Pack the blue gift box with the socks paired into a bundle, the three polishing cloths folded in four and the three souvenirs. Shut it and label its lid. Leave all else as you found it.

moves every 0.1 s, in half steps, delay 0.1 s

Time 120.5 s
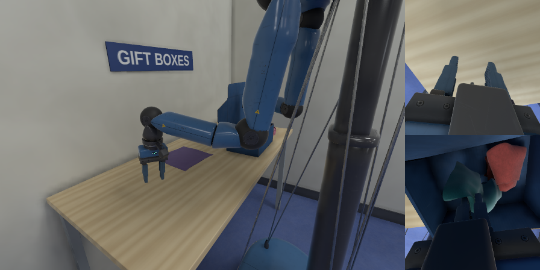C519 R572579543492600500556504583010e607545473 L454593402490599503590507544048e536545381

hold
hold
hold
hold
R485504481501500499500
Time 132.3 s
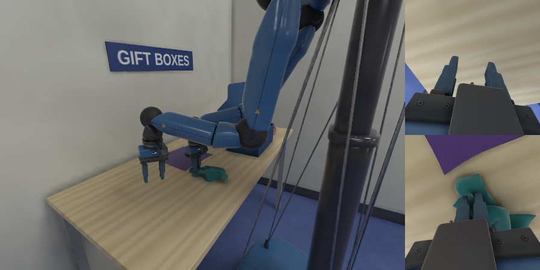C519 R490617459500600500575500566010e567535464 L454593402490599503590507544048e536545381

R500496500500502500526
R500496500
R500494500500498500529
R501482499
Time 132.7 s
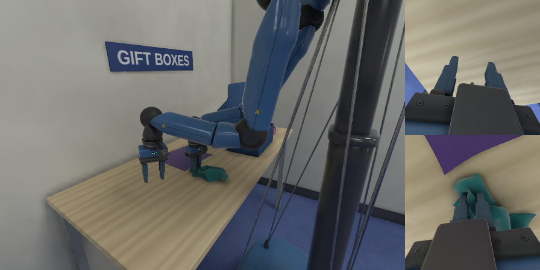C519 R490616459500600500576500565023e567535464 L454594402490599504590507544048e536545381

R503468500500500500511
R504454501
R507446504500500500503
R507450504
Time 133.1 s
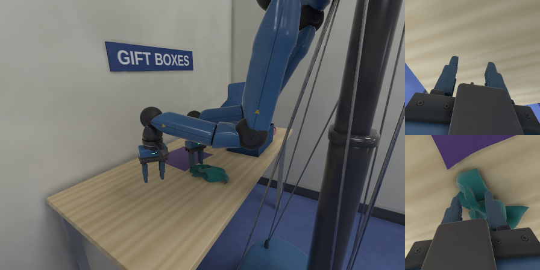C519 R491608460500600500575500566044e569536464 L454594402490599504590507544048e536545381

R509460505
R514474508
R522484512500500500500
R533488520500500503500
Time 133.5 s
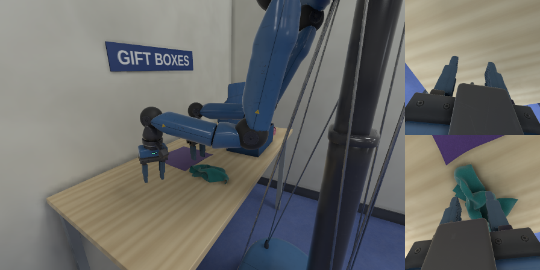C519 R493601461500600500575500566044e573538465 L454594402490599504590507544048e536545381

R542492529
R549492536500500503500
R556492540
R560494541501500501500
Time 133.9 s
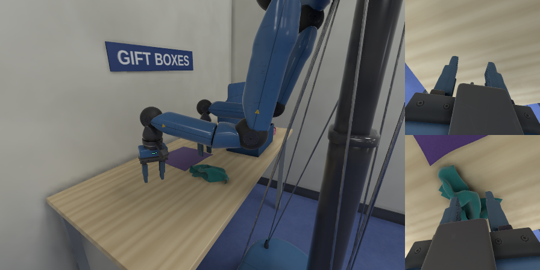C519 R502598467497600500575502566044e583542467 L454594402490599504590507544048e536545381

R562496542
R562496542501500501500
R559496542500500503500
R555496538500500503500
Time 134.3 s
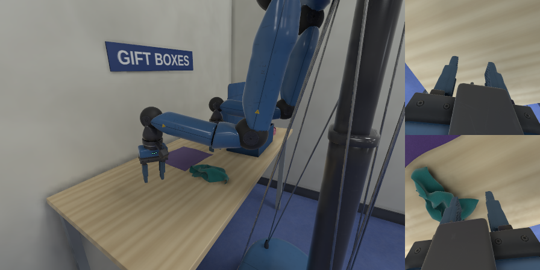C519 R517597477496600500575503566044e597545468 L454594402490599504590507544048e536545381

R549496536501500501500
R540496530501500501500
R532498522501500501500
R519498512
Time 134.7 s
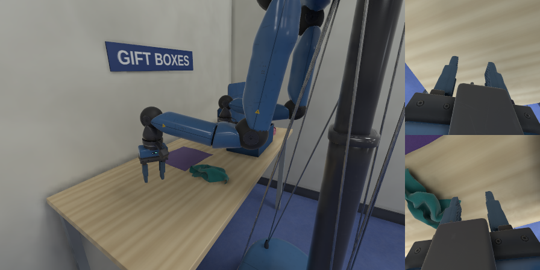C519 R527596484494600500575505566044e607546467 L454593402490599504590507544048e536545381

hold
R500500500
hold
R500500497500498500500 L501500501500502500500
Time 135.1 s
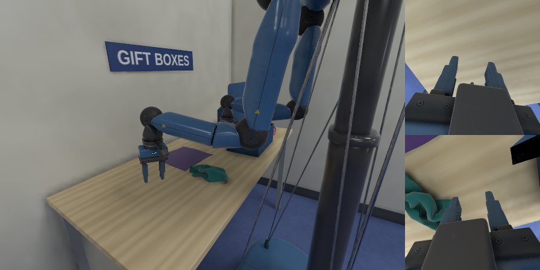C519 R529596485494600501575504566044e610546467 L454593402490599504590507544048e536545381

R504500490500486500500 L516502507500510500500
R509502479501472499500 L530504512501518499500
R512504473501466499500 L539506515501522499500
R511504471501466499500 L540508516500522500500
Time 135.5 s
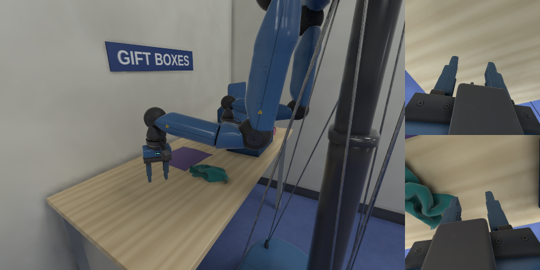C519 R530596482494600501565503576044e611546466 L458594404491599505593507535048e539545381

R506504473501466499500 L544510517499522499500
R504504476501464499500 L546508519500522497500
R500504480500464500500 L547508520501524499500
R495506485500466500500 L549510521501524499497
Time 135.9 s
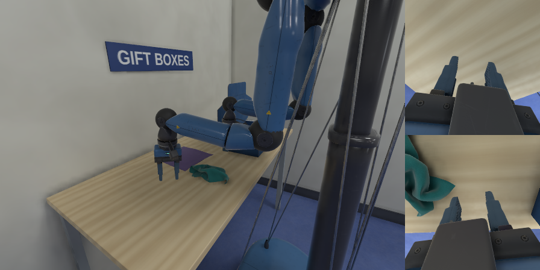C519 R531597476495600501542502591044e613546466 L468596408493600506598506519048e546546379

R495508487500466500500 L551510521501522499500
R493508487499466501500 L551510521501522499500
R493506487499466501500 L554512521500522497500
R493508487500464500500 L554510521500522497500
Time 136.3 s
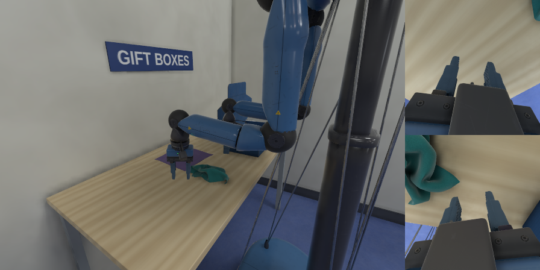C519 R529599473494600499517502598044e612546466 L479599413495600507600505501045e554546376

R494510486501464501500 L554510521501524499500
R493510487501466501500 L554512521501524499500
R495510487500466500500 L554510521501522499500
R494510489499466501497 L551510521501522499497
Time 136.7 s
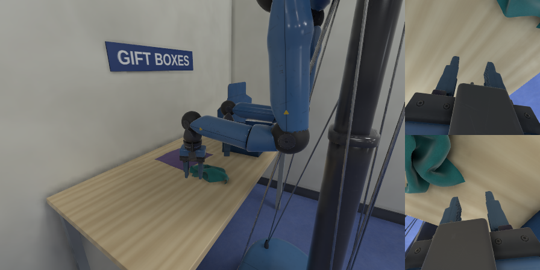C519 R528601471495600498490502600044e611546466 L491601417497600508599504483045e560545371

R494510489499466501500 L551510521501522499497
R494510489501464501500 L551510521500522497500
R494512489501464501500 L550510520500522497500
R496512490500466500500 L549510519501524499500
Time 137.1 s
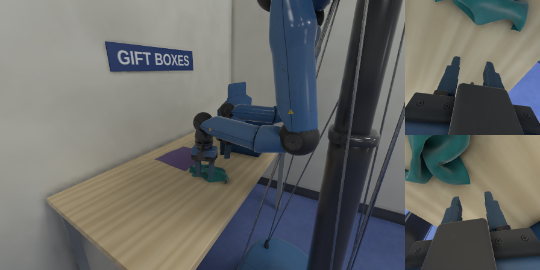C519 R527604468495600497464501593041e610546466 L502603422500600508594503467042e563544366

R496510490500466500500 L546508519503524497500
R496510490501466501500 L544508517503522497500
R497508492501466501500 L541508515501522499500
R497508492500466500500 L539506515500522497500
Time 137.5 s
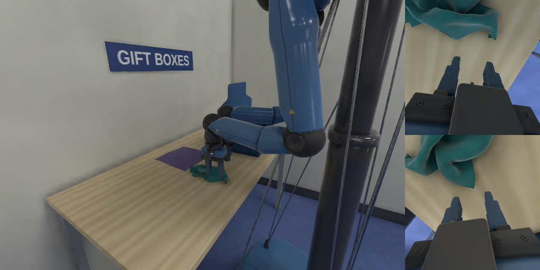C519 R526606466495600496441501581041e608546467 L513605426503600509587502451042e564543361

R496508493499464501500 L536506515500522497500
R497506494499464501500 L531506513501524499497
R497506494500466500500 L526506511501524499500
R498504493501468501500 L523504508501520499500
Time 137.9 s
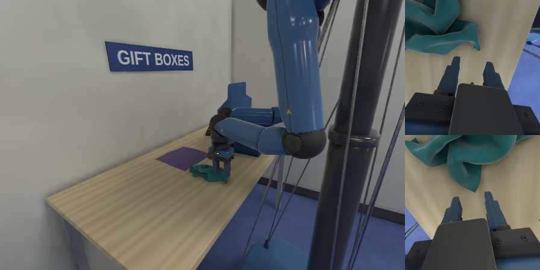C519 R525608465496600494421501562041e607546467 L520607429505600508577501436042e563543358

R498502496501480501500 L514502505501512499500
hold
hold
hold
hold
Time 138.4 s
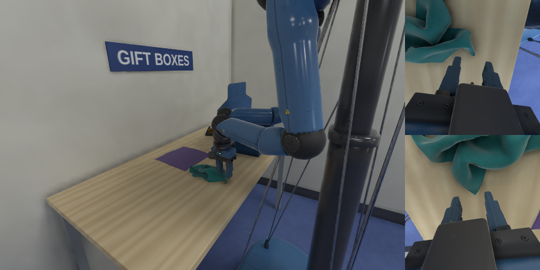C519 R525608464496600494414500552041e606546466 L522607430507599509572501431039e562542358

hold
R498512496500498500497 L503514503497498500497
R496526493 L504528507496498502495
R493532490501498499500 L504536510496498504500
R491532489501496499500 L506536511497498503500
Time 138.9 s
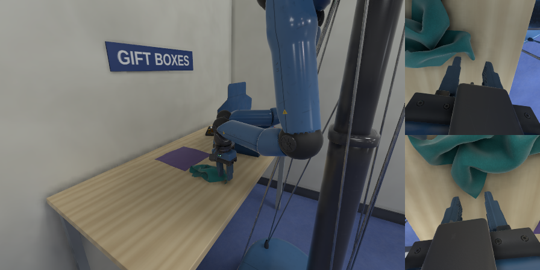C519 R524612463497600494414500551038e606546466 L523611431506600506573500431039e561543358

R494528492 L506532508496496502500
R497524494501498501500 L504526504496496502500
R497518497501498501500 L501520501
R500512500 L500512500
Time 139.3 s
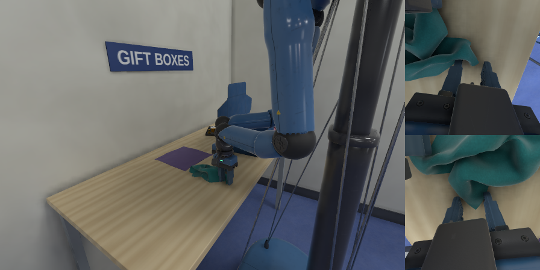C519 R523618461497600495413500549038e603545466 L524618432504600504574499433034e558544360

R500506500 L500508500501500501497
R500504500
hold
L500504500
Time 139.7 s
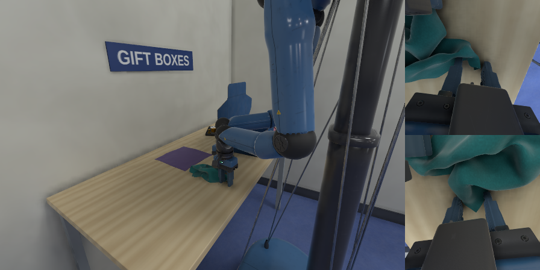C519 R523620461497600496413500548038e603545466 L524620432503600504574501433034e558544360

R500502500500500500490 L500502500499500499494
R500502500500500500490
R500502500499500499490
hold
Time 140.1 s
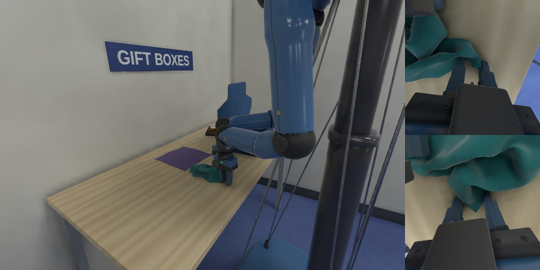C519 R523620461497600496413499548036e603545466 L524620432503600504574500433026e558544360

hold
hold
R501502501501500499493 L501502499500500500493
hold
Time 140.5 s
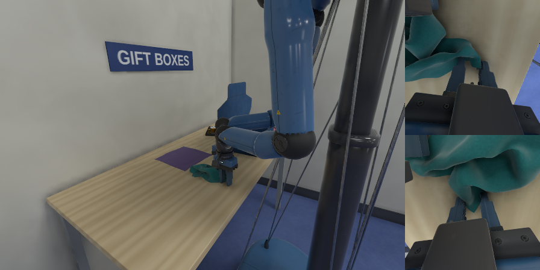C519 R522620461497600495413500548022e602545466 L524620432503600504574500433026e558544360

hold
hold
R503502500500500500490 L500502500499500499494
R503502500500500500490
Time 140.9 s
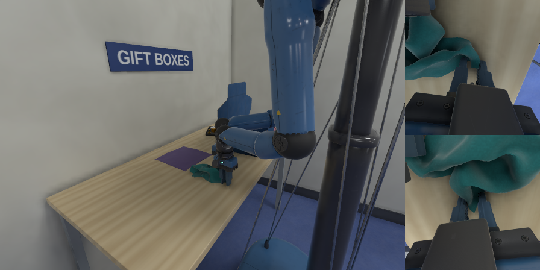C519 R522620461497600496412500548014e602545466 L524620432503600504574501433014e558544360

hold
hold
R500502500499500499494 L501502499500500500493
R500502500499500499494 L501502499500500500493
R501502501500500500494 L500502500499500499495
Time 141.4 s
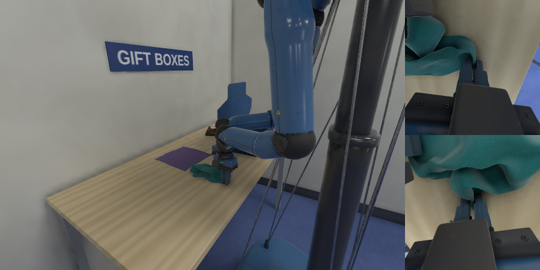C519 R522620461497600496412500548011e602545466 L524620432503600504574500433003e558544360

hold
R501502499500500500495
hold
hold
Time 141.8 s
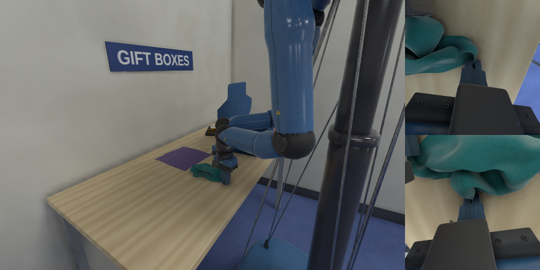C519 R523620461497600496412499548003e603545466 L524620432504600504574500433002e558544361

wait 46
R501500501
hold
R500502500
hold
R500498500 L497498497500498500500
R499484501500496500500 L488484492501488501500
R497468503500490503500 L478468488503478503500
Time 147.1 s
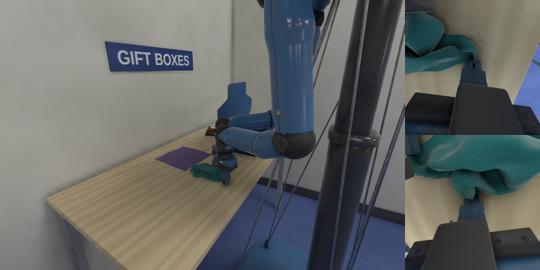C519 R523619461497600495412500548003e603545466 L524619432504600504576500435002e558544361

R499458504502488504500 L470458485503474503500
R500454506500488503500 L467454482501474501500
R497452506500488503500 L466450481500472503500
R496450504500486503500 L464450483502472504500
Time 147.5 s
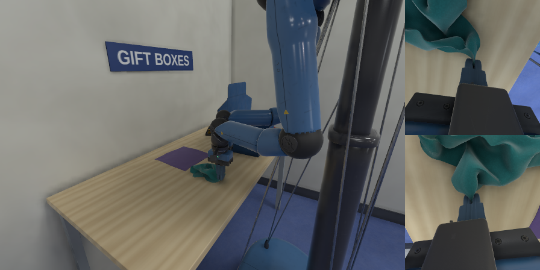C519 R522609462495600495408497540003e605546466 L517609428501600507587502450002e561543359

R496448504500486503500 L461448485503472503500
R493446504502490504500 L460448487503476503500
R490446504500498506500 L459446488504490504500
R487444505499508507500 L457444490506504506500
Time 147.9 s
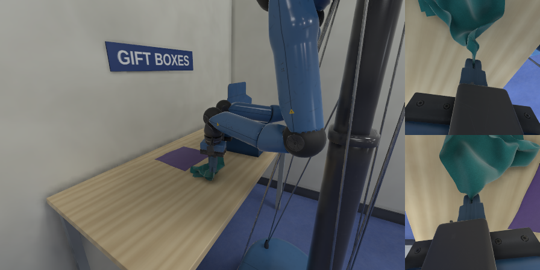C519 R521598463492600495406494532002e605546466 L508598425497600509594505467002e564543361

R483442506499512510500 L456442491506510506500
R480440506499512510500 L453440494506512506500
R476438508499512507500 L452438496506512506500
R475440509499514507500 L450440497507512507500
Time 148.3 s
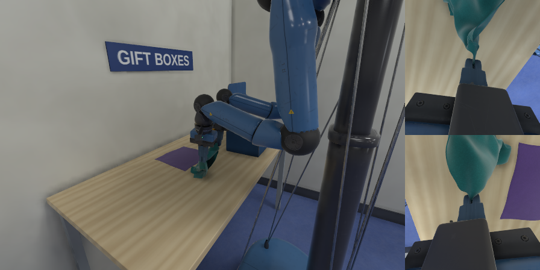C519 R517585465485599495409488540002e604546467 L498585424494599515591511461002e564544366

R475442509499514510500 L451442503507512507500
R473442511499512510500 L452442507506512506500
R469442512500508508500 L452444510506510506500
R466444515502506507500 L449444513506506506500
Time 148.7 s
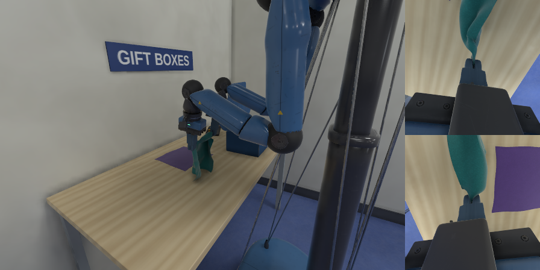C519 R511572467478597496415482549002e599545467 L487572424492598521587517453002e557545373

R461444518502506507500 L447444515507504507500
R457446519502504507500 L445444520509504511500
R457448519502504507500 L447448521510504512500
R458452518502506507500 L450452518512504514500
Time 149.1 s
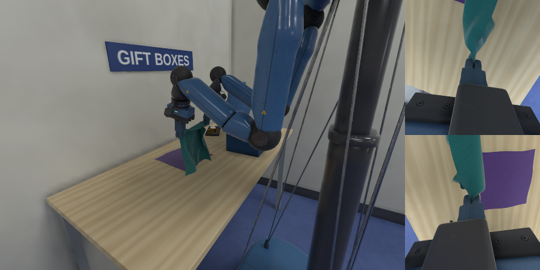C519 R502559471472596498417477552002e589543468 L476559428486595527584526451002e545546380

R465458516502506507500 L458458515510504512500
R473466513502504507500 L469466512507504510500
R485480507502502504500 L483482506
L494494503503500503500
